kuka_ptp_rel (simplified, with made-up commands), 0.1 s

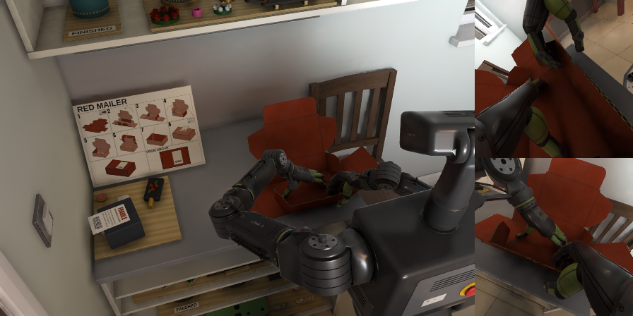R joints 28 27 -46 127 20 -85 66, 417 -35 835, 1 37 -93, 100 0 1, 38, tips 15 21 124, 21 74 125, 4 73 125, -13 74 122, -28 76 109. L joints 66 27 -79 76 96 -56 -49, 513 34 777, 2 -2 -100, -6 100 -2, 96, tips 15 36 106, 21 -130 107, 4 -130 108, -13 -131 105, -30 -124 85. Torso joints 363. Base. Camera -335 487 1794, 72 -19 -66, -29 -96 -3

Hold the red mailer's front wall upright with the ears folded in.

R: PTP_REL {A1 0.02, A2 0.01, A3 0.01, A4 -0.05, A5 0.04, A6 0.04, A7 -0.01}
L: PTP_REL {A1 0.00, A2 -0.04, A3 0.00, A4 -0.09, A5 0.02, A6 -0.02, A7 -0.05}
L: SET_middle({middle_x -0.7, middle_y -1.1, middle_z 0.4})
